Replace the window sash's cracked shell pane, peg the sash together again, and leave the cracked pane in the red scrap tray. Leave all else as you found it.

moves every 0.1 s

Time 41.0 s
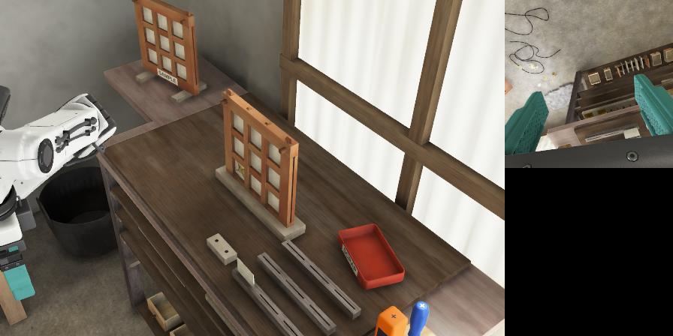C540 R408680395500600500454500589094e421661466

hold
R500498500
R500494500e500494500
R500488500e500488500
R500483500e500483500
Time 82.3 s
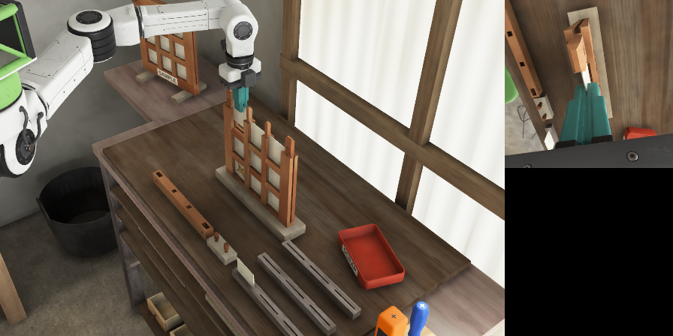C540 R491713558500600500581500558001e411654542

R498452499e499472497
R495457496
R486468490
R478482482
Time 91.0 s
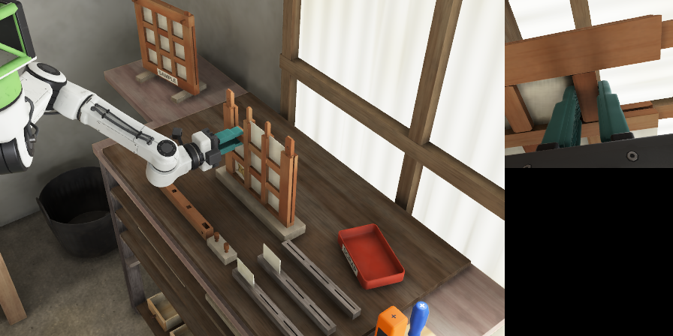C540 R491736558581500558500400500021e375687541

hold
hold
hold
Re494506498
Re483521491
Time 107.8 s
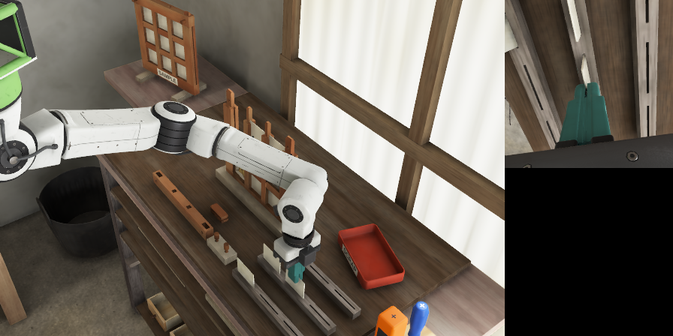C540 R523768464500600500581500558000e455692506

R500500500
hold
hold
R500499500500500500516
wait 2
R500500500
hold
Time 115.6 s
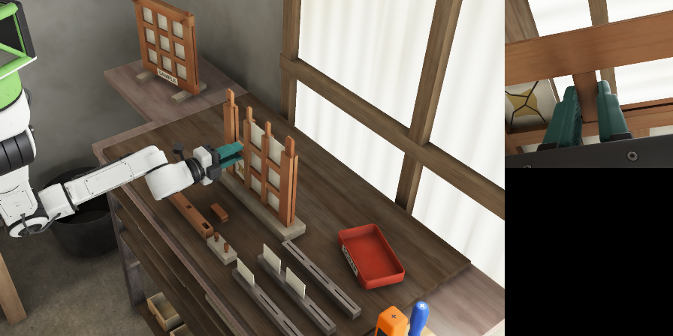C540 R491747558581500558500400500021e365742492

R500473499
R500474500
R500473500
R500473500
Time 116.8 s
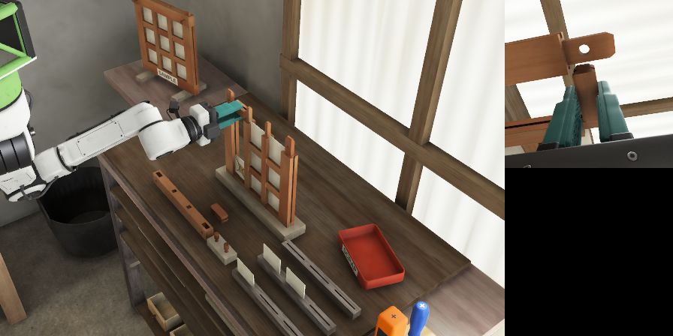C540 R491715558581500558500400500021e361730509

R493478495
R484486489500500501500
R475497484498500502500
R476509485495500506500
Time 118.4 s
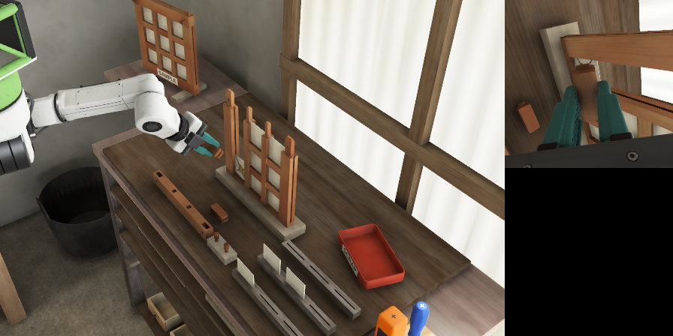C540 R472743551553576537562435544021e357702531

R491526498489500516500
R491525498489500517500
R491524498488500517500
R490524498488500516500
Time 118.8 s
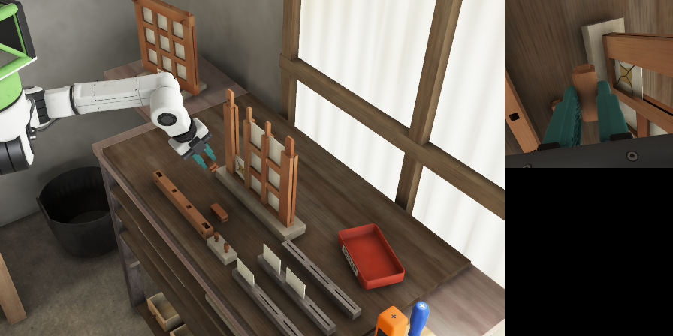C540 R468754550533592523575460553021e365698535

R490524498489500516500
R490524498489500516500
R491523498489500516500
R491526498489500515500
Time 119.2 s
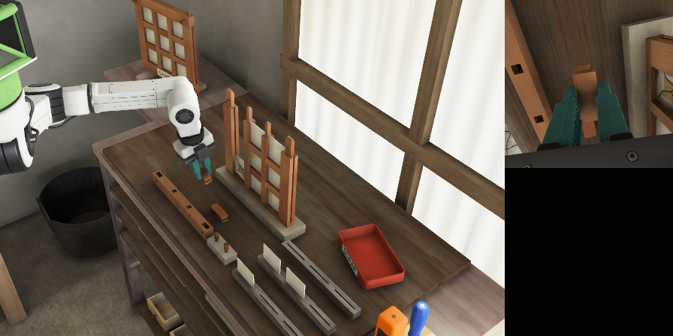C540 R465764550511599507581487557021e375697537

R492529498491500513500
R494530499494500509500
R498527499
R500522500
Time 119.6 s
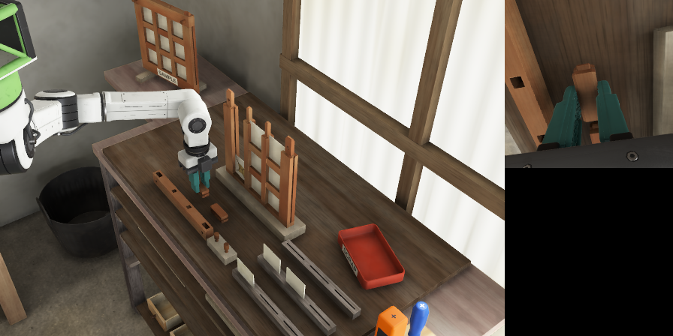C540 R463776549500600500582500558021e382701536

R500517500
R500510500
R500504500
hold
hold
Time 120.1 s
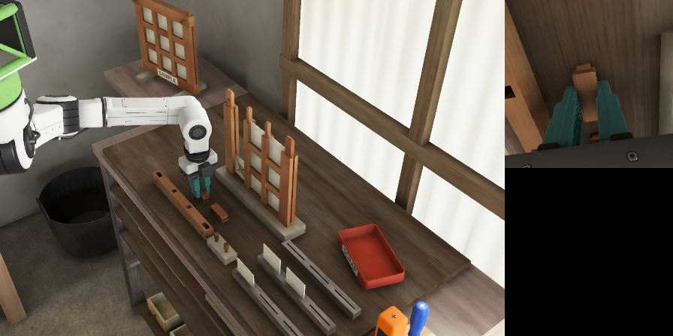C540 R463780549500600500582500558021e383703535

R500500500500500500513
hold
hold
hold
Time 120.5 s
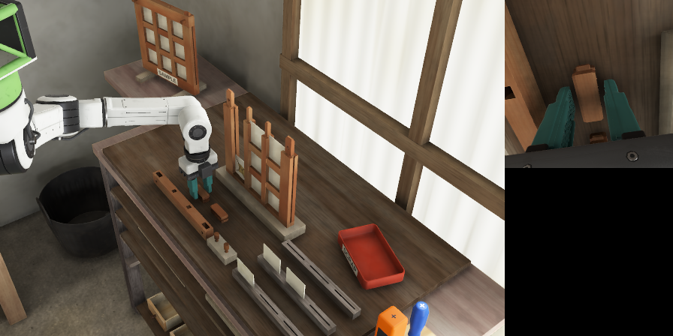C540 R463780549500600500582500558034e383703535

hold
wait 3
R500490500
R500479500e498488506
R504467501502500498500e495483508
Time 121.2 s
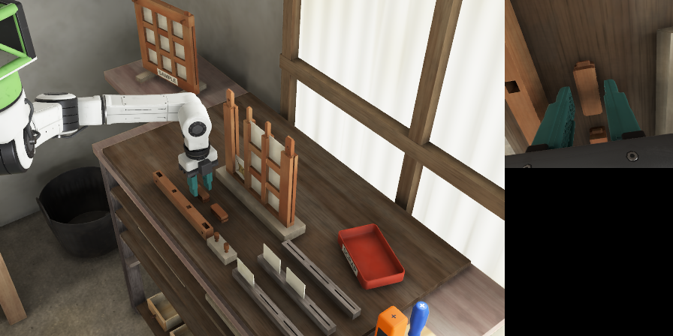C540 R463776549500600500582500558034e382701536

R510459501504500495500e494482508
R518453502506500490500e493483507
R525451502509500487500e493484506
R528450503510500485500e495485505
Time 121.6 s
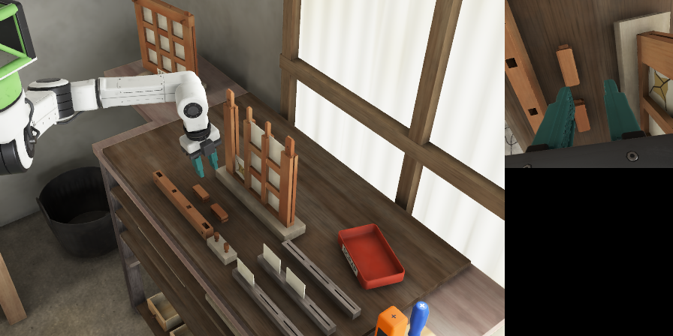C540 R470757550513599509581484557034e380694539

R528451503510500485500e497485505
R525460504509500487500
R523473504508500489500
R520494506505500493500
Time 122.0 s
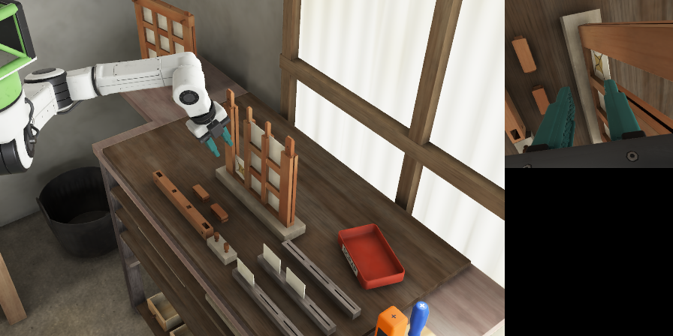C540 R479742551529593521576464554034e379690541

R518512508503500496500
R516529510
R516536510
R514537510500500499500
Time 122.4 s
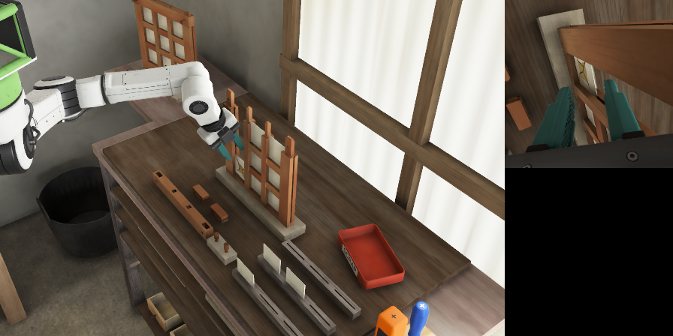C540 R487750556534591524574458552034e385695539

R512532508
R509525506
R507518504
R503509503
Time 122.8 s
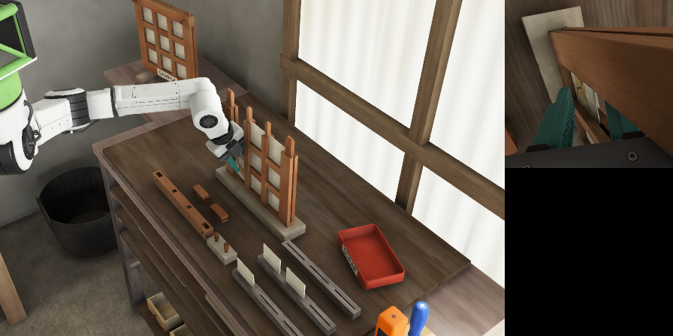C540 R492761558535591524574458552034e389700536

R501503501
hold
hold
R500499500500500500495
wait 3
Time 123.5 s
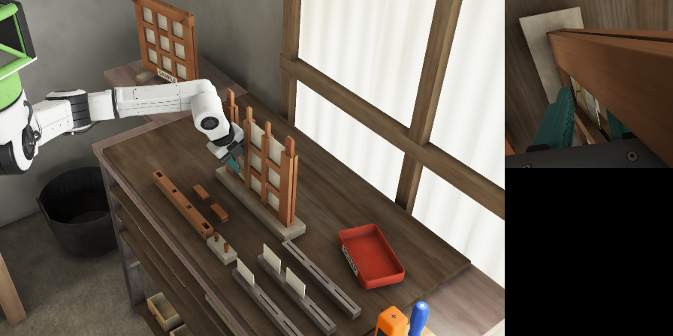C540 R492762559535591524574458552034e389701536

hold
R500500499500500500495
hold
R500500500500500500495
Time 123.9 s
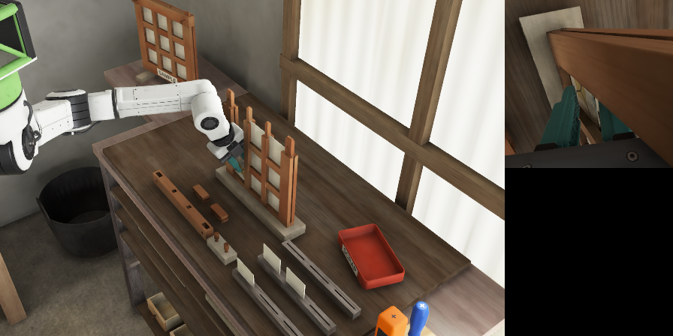C540 R492762559535591524574458552024e389701536

R500499500
R500499500500500500495
hold
R500500500500500500496
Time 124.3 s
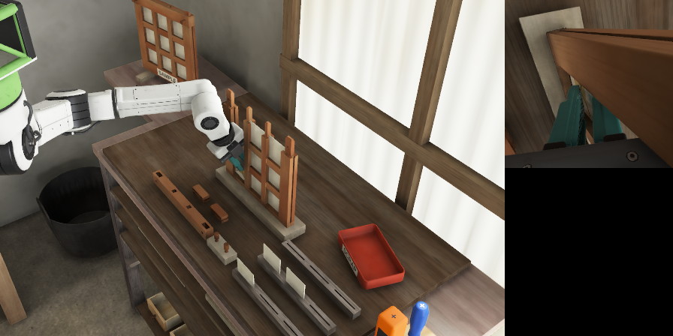C540 R492762559535591524574458552014e390701536

hold
R500500500500500500497
hold
hold
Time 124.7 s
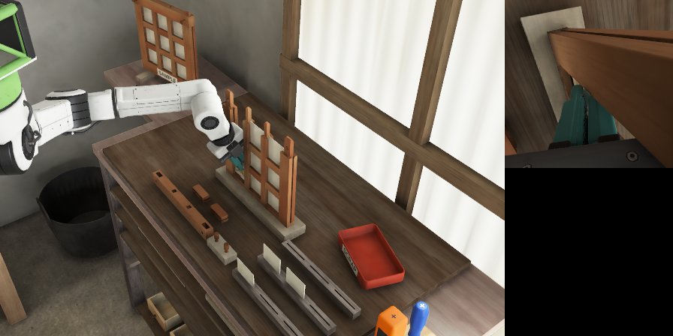C540 R492762559534591524574458553008e390701536

hold
R501500500501500499497
hold
hold
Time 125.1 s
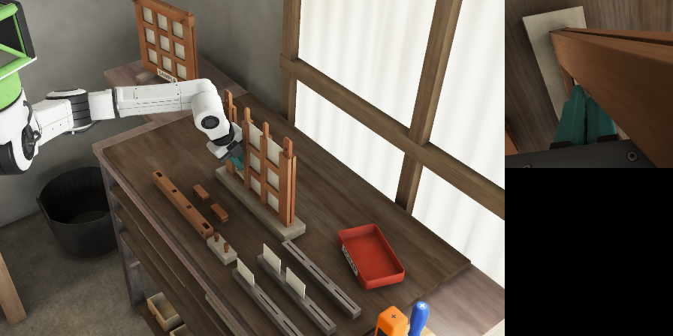C540 R492762558534591523574459553007e390700536

R501490501e498493503
R501478501
R501459501
R501447501
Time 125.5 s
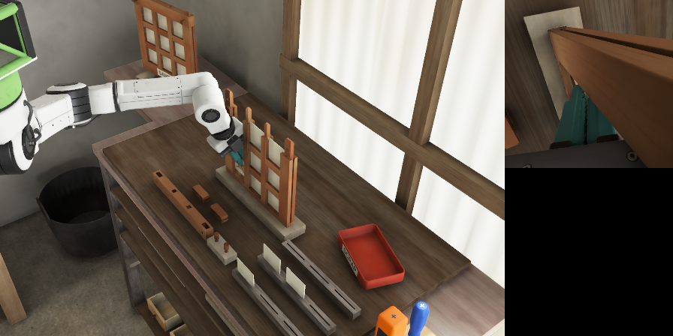C540 R492756558532592523575461553006e390696538

R501442502501500498500
R501444502499500500505
R501450501496500506505e513466509
R500458499492500512505e525464507
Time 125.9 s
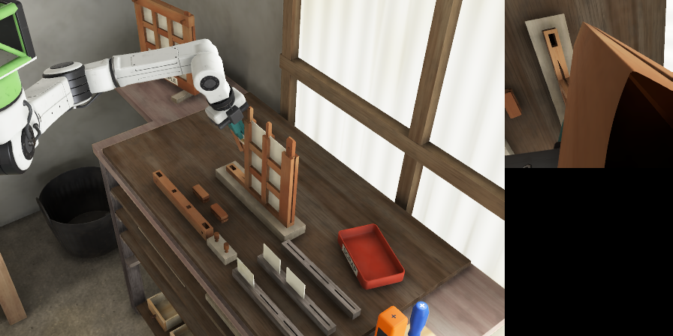C540 R491734559529593521576464554002e392684542

R501466499489500515500e532468503
R500472499489500515500e534472500
R500475498489500515500
R500473498490500514500
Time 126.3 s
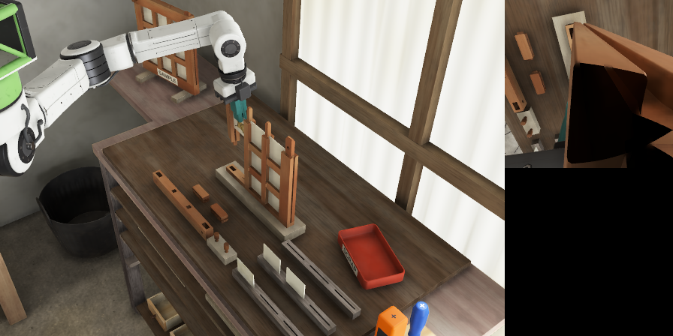C540 R491722559508599506581490558002e405672542

R500464498494500509500
R500456499498500504500
R499451500
R497452498
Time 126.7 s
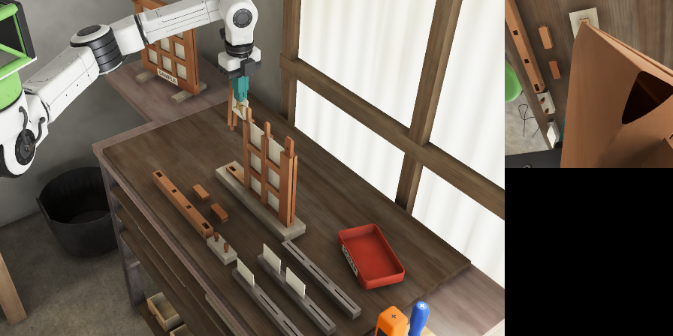C540 R491705558500600500581500558001e412662541

R490462493e492475502
R482474486500500500490e479476504
R480487478501500499500e475484506
R484495470501501498500e476489505
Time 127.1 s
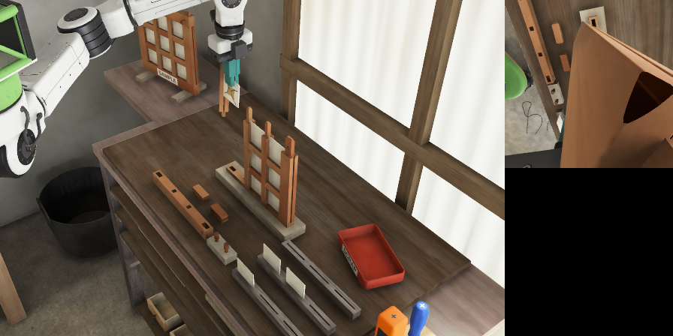C540 R486694554500600500581499558001e405653543

R499501461502502497500e486494502
R512508454503502496500e502499499
R523510450504503494500
R527511451504503493500
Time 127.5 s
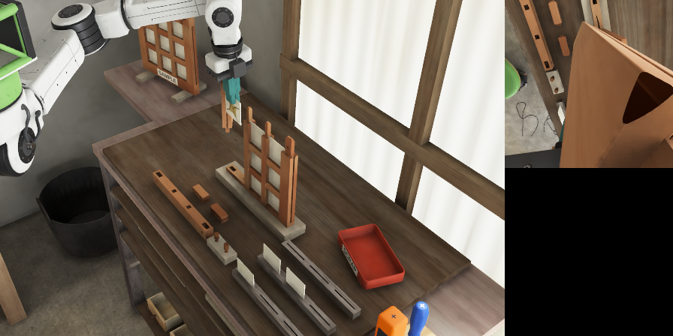C540 R489696535507600505583491555001e404652543

R530514453503503493500
R532515454503504493500e528508493
R533515454504504493500e530505491
R533515455504503493500
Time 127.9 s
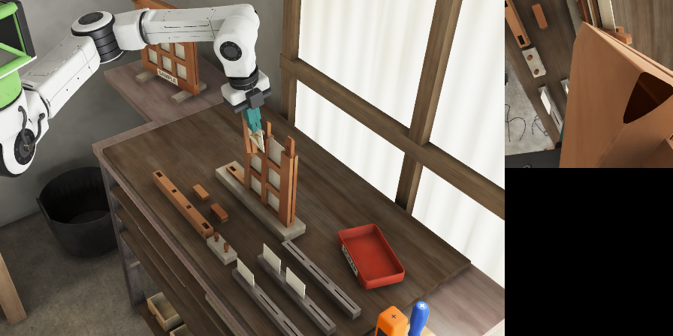C540 R502702516518598510584480550001e416656540

R533516455504503493500
R533516455504503493500
R535518458505504492500
R537521462505504491500
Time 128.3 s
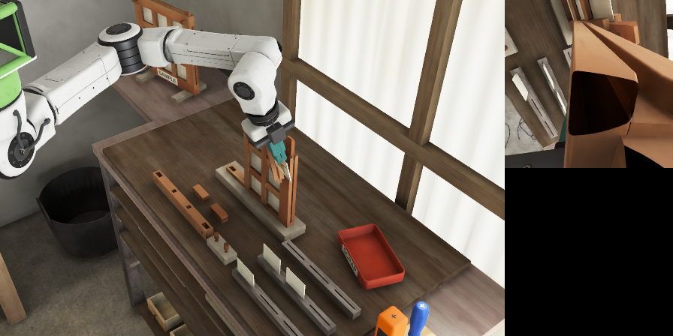C540 R516709497528595515584468545001e431660534

R540526470505504490500
R543531478505504490500
R544535488504504489500
R544537495504504489500
